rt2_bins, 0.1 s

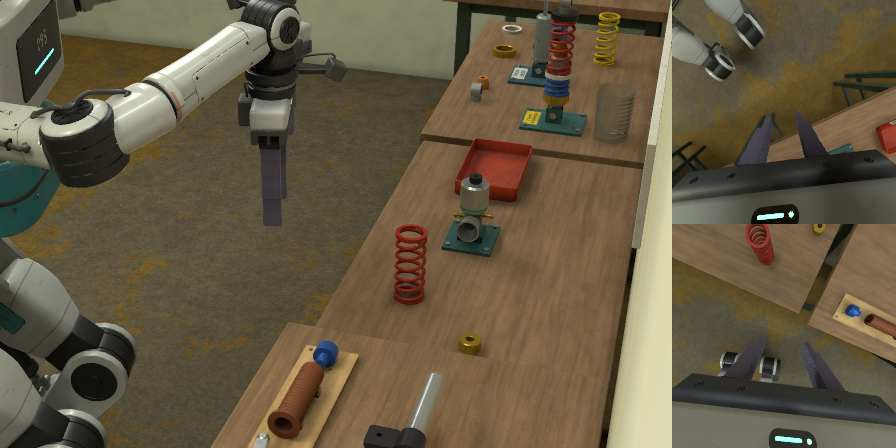R 506 -184 201, 0 0 -100, 0 -100 0, 69. L 486 56 201, 0 0 -100, 56 83 0, 42. Base. Camera 646 -1554 932, -3 87 -49, 100 4 0

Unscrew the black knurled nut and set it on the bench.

0 128 128 128 128 128 128 118 128 128 128 128 128 128 171 133 128 128
